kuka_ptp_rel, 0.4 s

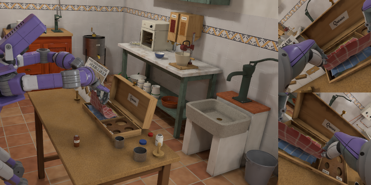R joints 131 33 -111 94 64 -59 71, 619 -103 148, 0 0 -100, 100 1 0, 0, tips 15 42 124, 22 50 126, 5 46 125, -13 47 122. L joints 119 33 -92 93 58 -71 66, 621 86 158, 0 0 -100, -100 0 0, 0, tips 11 -43 124, 22 -48 125, 8 -52 128, -13 -47 122. Torso joints 411. Base. Camera -56 -1684 877, 48 80 -35, 87 -49 8

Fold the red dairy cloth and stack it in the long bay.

R: PTP_REL {A1 -1.04, A2 1.45, A3 -0.55, A4 4.07, A5 -3.27, A6 -0.54, A7 3.62}
R: GRIP(0.3)
L: PTP_REL {A1 -1.42, A2 1.57, A3 -0.54, A4 4.17, A5 -2.31, A6 -0.48, A7 3.03}
L: GRIP(0.1)
